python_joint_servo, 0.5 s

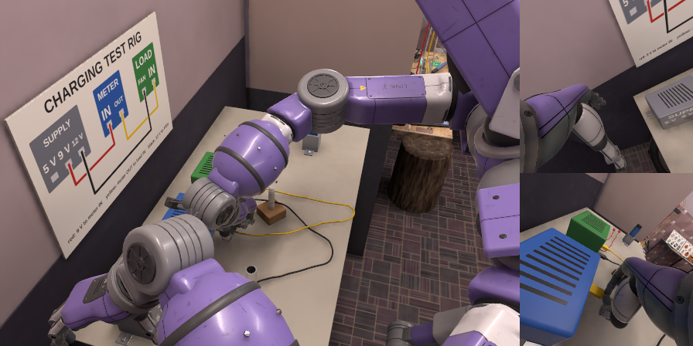R joints 118 -4 -110 62 86 -109 163, 531 -23 28, 0 -4 -100, -14 -99 4, 0, tips 18 37 106, 19 52 108, 7 44 66, -10 42 59. L joints 93 62 -44 104 57 -86 40, 571 335 193, 0 0 -100, -99 -17 0, 96, tips 15 12 123, 21 -106 124, 4 -106 125, -13 -107 122. Torso joints 368. Base. Camera 295 587 732, 22 -74 -64, -96 -28 0
right.servo_j([2.067, -0.064, -1.921, 1.076, 1.496, -1.899, 2.845])
right.gripper.move(0.000)
right.move_thumb(0.018, 0.037, 0.106)
right.move_index(0.019, 0.052, 0.108)
right.move_middle(0.007, 0.044, 0.066)
right.move_ring(-0.010, 0.042, 0.059)
left.servo_j([1.632, 1.090, -0.761, 1.814, 1.002, -1.498, 0.698])
left.gripper.move(0.096)
left.move_thumb(0.015, 0.012, 0.123)
left.move_index(0.021, -0.106, 0.124)
left.move_middle(0.004, -0.106, 0.125)
left.move_ring(-0.013, -0.107, 0.122)
torso.move(0.368)
base.move(0.000, 0.000, 0.000)

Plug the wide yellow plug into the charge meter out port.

right.servo_j([2.024, -0.077, -1.852, 0.997, 1.404, -1.935, 2.781])
right.move_thumb(0.018, 0.041, 0.104)
right.move_index(0.020, 0.049, 0.107)
left.servo_j([1.634, 1.086, -0.762, 1.809, 1.001, -1.500, 0.696])
